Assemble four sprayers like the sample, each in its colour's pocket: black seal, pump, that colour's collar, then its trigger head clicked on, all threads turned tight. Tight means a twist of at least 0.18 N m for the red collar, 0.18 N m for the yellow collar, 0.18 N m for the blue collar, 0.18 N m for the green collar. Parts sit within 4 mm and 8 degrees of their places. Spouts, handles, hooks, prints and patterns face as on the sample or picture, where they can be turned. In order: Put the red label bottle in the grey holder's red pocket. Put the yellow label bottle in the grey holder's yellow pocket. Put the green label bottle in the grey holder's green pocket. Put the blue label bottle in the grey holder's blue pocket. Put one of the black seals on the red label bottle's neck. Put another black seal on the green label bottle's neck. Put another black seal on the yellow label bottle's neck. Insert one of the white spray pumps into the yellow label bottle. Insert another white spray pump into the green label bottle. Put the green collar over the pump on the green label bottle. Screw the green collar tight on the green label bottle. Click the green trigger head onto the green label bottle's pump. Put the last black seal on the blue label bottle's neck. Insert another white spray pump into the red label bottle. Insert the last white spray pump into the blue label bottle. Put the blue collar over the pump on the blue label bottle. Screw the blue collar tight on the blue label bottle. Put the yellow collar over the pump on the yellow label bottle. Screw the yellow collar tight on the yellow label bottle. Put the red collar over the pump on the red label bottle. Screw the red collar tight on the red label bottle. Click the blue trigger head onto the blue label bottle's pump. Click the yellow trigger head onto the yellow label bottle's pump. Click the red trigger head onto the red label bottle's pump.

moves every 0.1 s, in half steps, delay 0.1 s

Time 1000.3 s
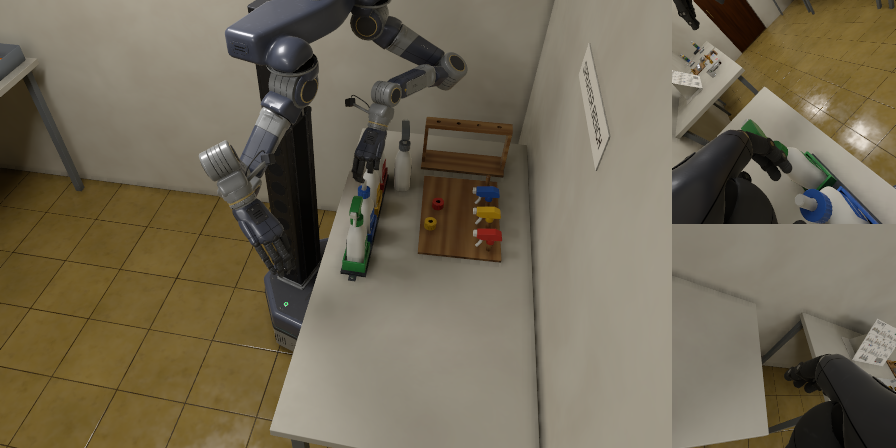C544 R463732461500600500571500430096t515488623i521606624m504606625r487607622l472604602e435739525 L518768574500600500543500590049t515485624i524421625m506421625r490460566l478461559e586731650

hold
hold
hold
B500499502
B499495509
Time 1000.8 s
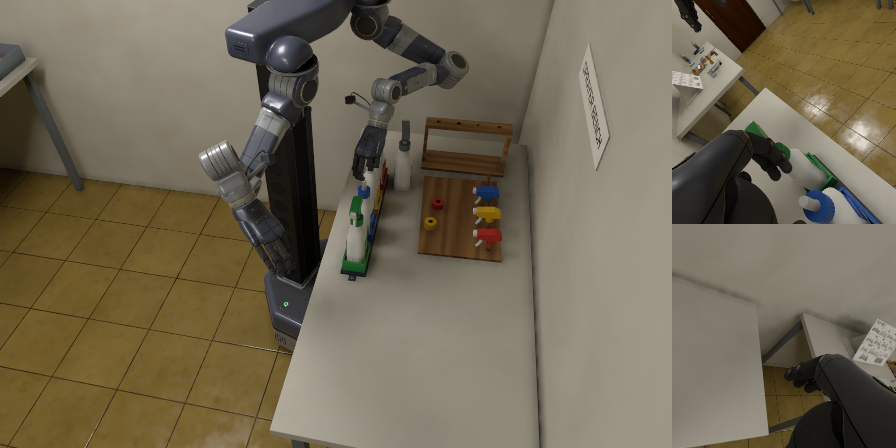C544 R463732461500600500571500430096t515488623i521606624m504606625r487607622l472604602e435739525 L518767574500600500543500590049t515485624i524421625m506421625r490460566l478461559e587729649

B498489520
B498483530
B498478539
B497473547
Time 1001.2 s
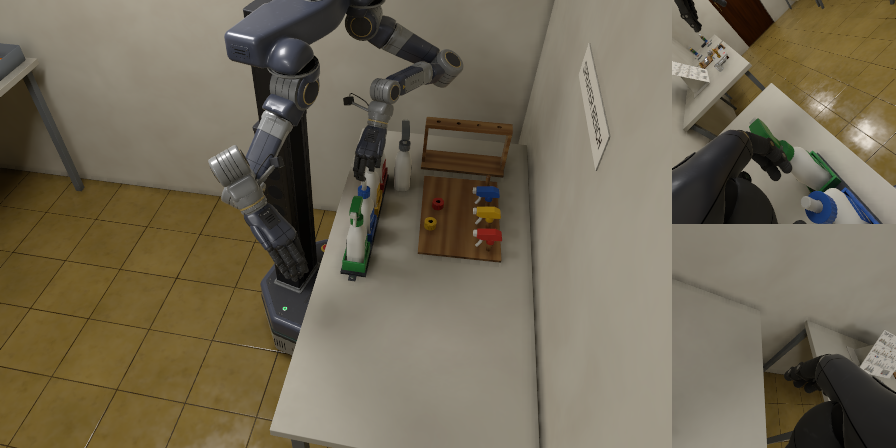C544 R471732456500600500576500435096t515488623i521606624m504606625r487607622l472604602e438739519 L518767572500600500537500593049t515485624i524421625m506421625r490460566l478461559e583729652

B496469555
B496466562
B497462568
B497459572
